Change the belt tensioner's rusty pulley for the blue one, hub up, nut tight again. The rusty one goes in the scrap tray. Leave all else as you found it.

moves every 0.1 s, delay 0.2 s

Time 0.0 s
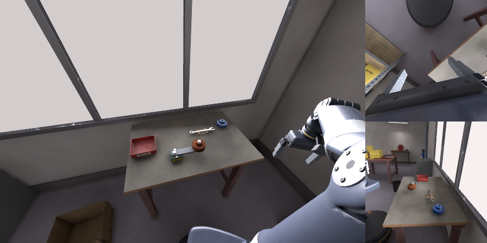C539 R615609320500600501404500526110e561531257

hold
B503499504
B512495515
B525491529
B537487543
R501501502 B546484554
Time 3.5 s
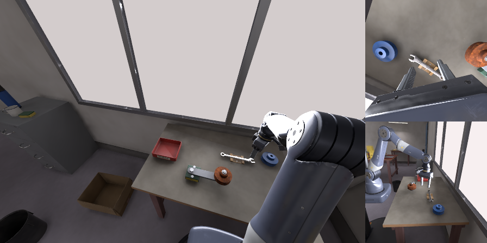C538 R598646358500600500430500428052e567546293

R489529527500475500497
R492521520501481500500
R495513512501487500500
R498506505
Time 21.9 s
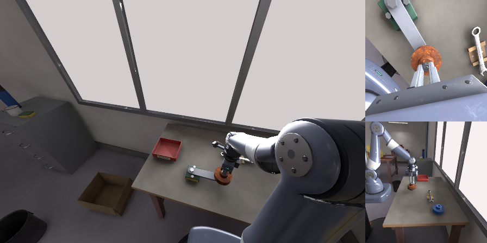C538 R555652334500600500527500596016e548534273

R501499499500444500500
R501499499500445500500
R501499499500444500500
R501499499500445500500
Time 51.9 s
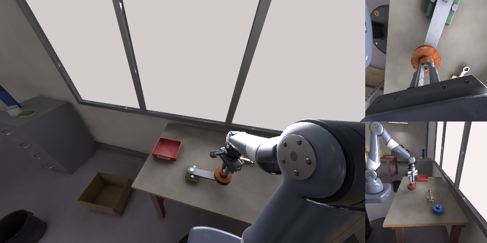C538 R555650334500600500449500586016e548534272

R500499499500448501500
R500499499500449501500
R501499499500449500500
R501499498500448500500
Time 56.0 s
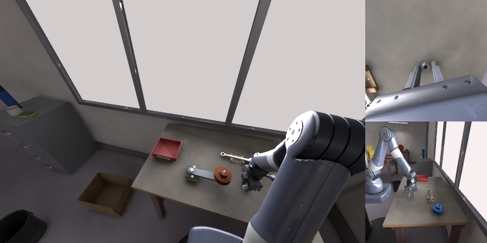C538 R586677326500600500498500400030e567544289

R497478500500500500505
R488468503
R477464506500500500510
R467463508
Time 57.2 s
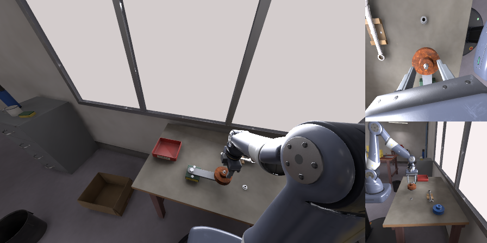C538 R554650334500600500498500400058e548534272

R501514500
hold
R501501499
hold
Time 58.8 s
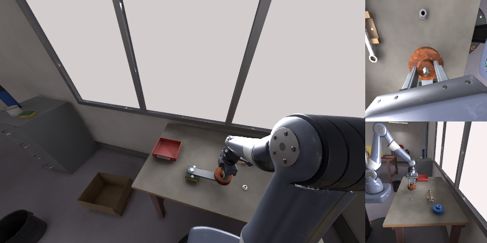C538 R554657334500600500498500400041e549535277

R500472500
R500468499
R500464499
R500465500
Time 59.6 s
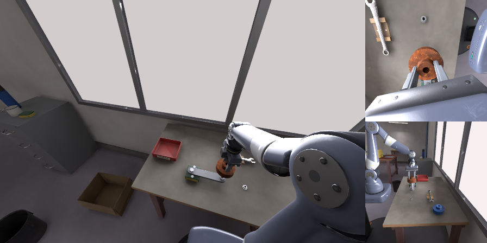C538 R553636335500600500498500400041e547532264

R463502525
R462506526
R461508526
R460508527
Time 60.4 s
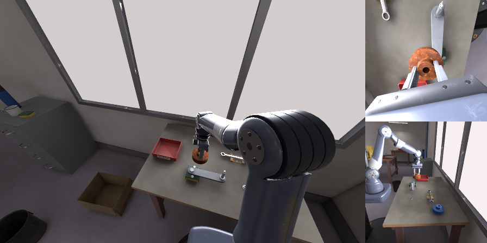C538 R519642357500600500498499400041e536540286

R459508528
R460508527
R460507527
R460507527501500500500
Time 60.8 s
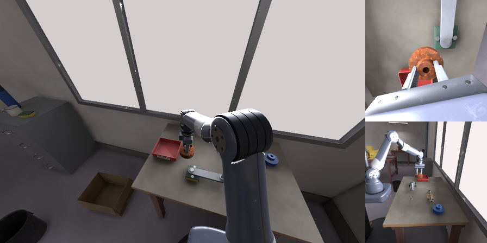C538 R502648369500600499498499400041e527549298

R460507527
R462507526
R466505522
R471504519
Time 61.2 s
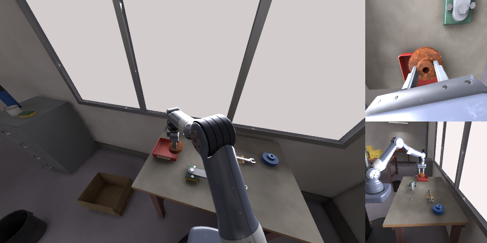C538 R484653381500600500498500400041e517561309

R480501514
R488499508
R495496503
hold
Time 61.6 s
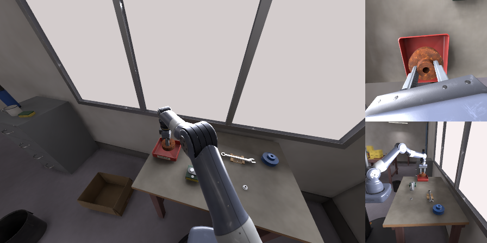C539 R473657386500600500497500400041e510573313

hold
R501495499
R500496499
R501503499
R501511499
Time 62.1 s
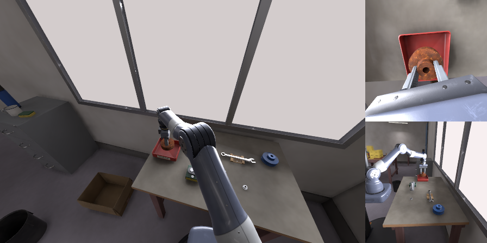C538 R474656387500600500498500400041e511572315

R501518499
R500519499
R501515499
R501509498
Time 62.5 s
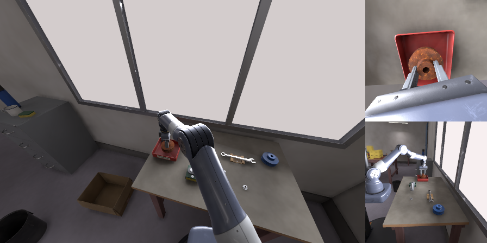C538 R474664388500600500498500400041e510575316

R501504498
R500501499
hold
R501500499500500500517
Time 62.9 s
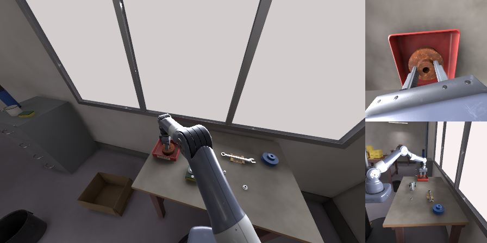C539 R473671387500600500497500400041e508578316

hold
hold
hold
hold
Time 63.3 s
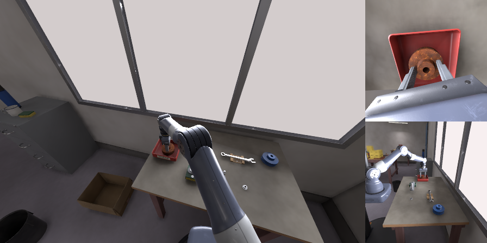C538 R474669388500600500498500400058e510577318

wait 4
R500499498
hold
hold
hold
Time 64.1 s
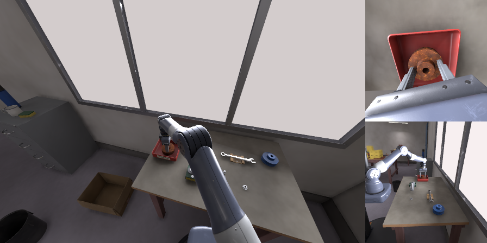C538 R474669387500600500498500400058e510577318

R501489499
R503479499
R514472497
R526472495
R538480494
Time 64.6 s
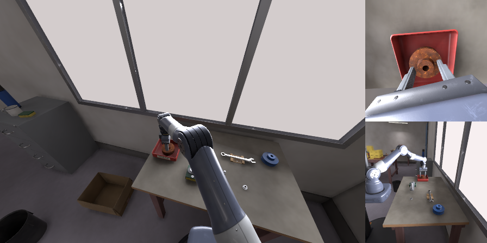C538 R475664387500600500498500400058e512573316

R546491494
R552497493
R553499493
R553499493
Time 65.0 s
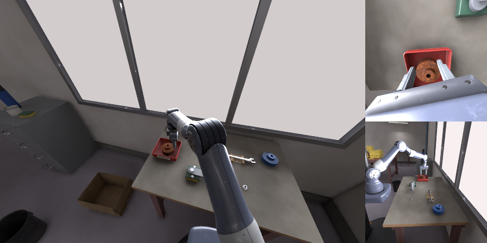C538 R492657386500600500498500400058e522563312

R553499493
R553499492
R553500492
R554500493
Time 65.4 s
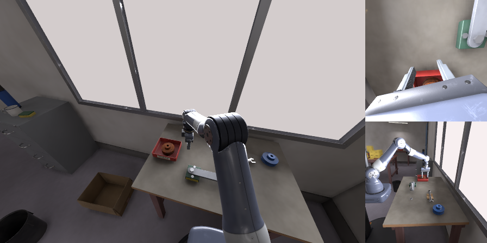C538 R515657383500600500498500400058e533557310

R553499493
R553499492
R552499493
R553499493
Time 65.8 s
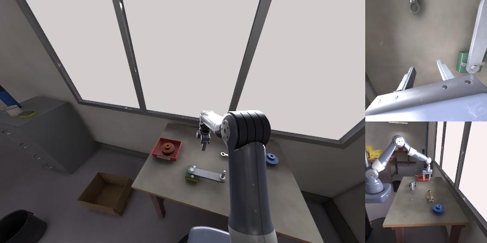C538 R538657380500600500498500400058e544553307

R554500493
R553500493
R552499493
R553499493
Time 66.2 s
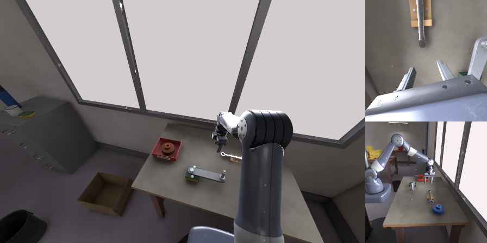C538 R561657378500600500498500400058e554553306

R552500493
R553500493500500500500
R553499493500500500503
R553499493
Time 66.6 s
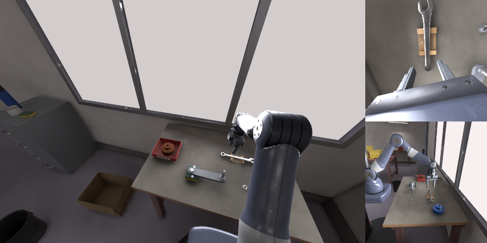C538 R584657375500600500498500400058e565554305

R553499493
R552499493
R552500493
R553500493
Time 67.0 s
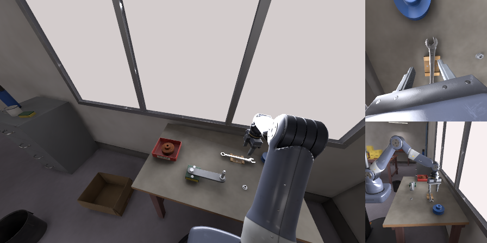C538 R607657372499600500498500400061e576559305

R552500493
R549499493
R542499494
R530499496
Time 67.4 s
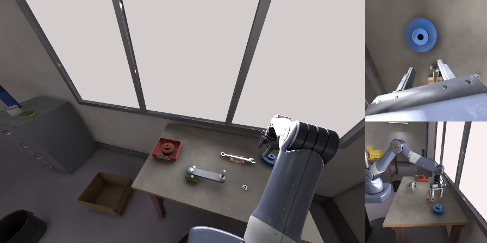C538 R630658370500600500498500400061e587566306

R520500497
R510499498
hold
hold
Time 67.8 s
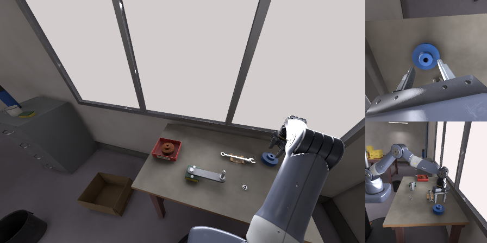C538 R642658368500600500498500400061e592571306

hold
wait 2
R498499500
hold
hold
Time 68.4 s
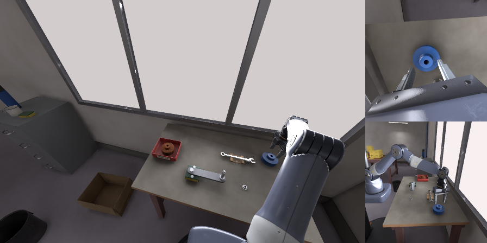C538 R642658369500600500498500400061e592571306

hold
R499507499
R498516499
R498522499
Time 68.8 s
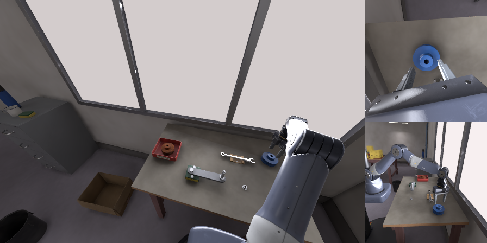C538 R642659369500600500498500400061e592571306

R499523499
R499519498
R500512499
R500505499
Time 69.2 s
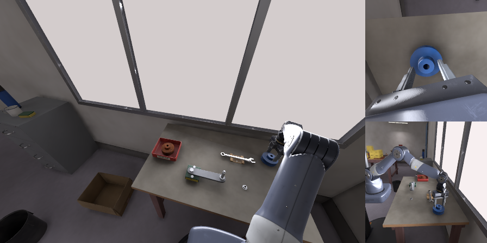C538 R641668369500600500498500400061e593574308

hold
hold
R500499499500500500460
R500499499500500500460
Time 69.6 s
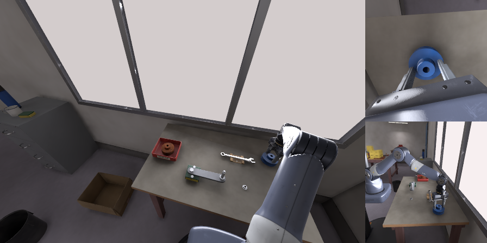C538 R641670368500600500498500400061e594575308

R499499499500500500460
R499499499500500500460
R499499500500500500460
hold
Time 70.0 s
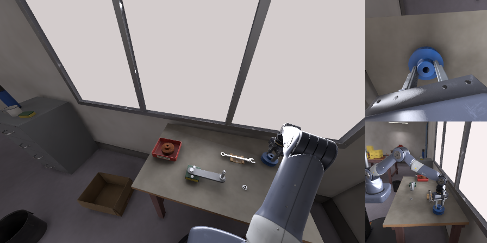C538 R642670368500600500498500400042e594575308

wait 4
R499489500
R497480499
R487469495
R474462489
R462465484
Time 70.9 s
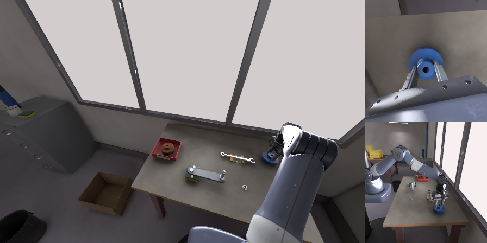C538 R640666368500600499498499400041e591571306

R455473481
R452479481
R451480481
R451480480
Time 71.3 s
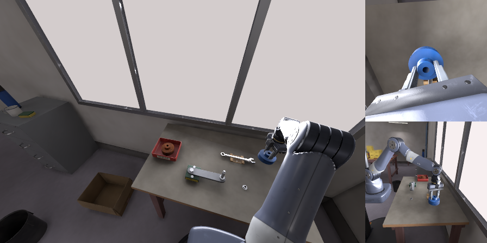C538 R624654361500600500498500400041e579554298

R452480480
R452480480
R452481481
R451481481
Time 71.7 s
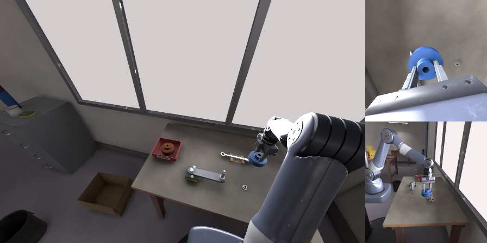C538 R603647353500600500498500400041e566543288

R452481481
R452481480
R452481480
R454481481
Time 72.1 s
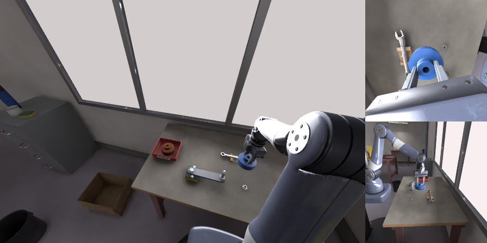C538 R582641345500600500498500400041e555536276

R456484482
R460490484
R466497487
R479504492500499500500
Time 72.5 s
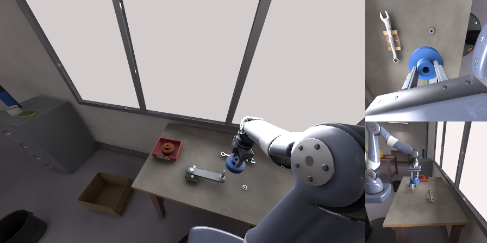C538 R562635337500600500498500400041e548532264

R491508496
R498505499
hold
hold
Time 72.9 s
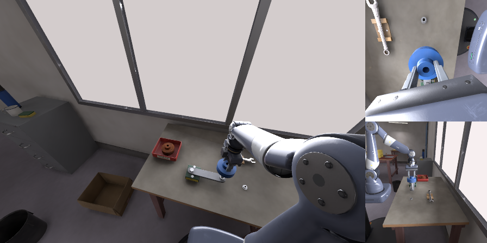C538 R554639334500600500499500400041e547532264

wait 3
R502496500
hold
R501497499
hold
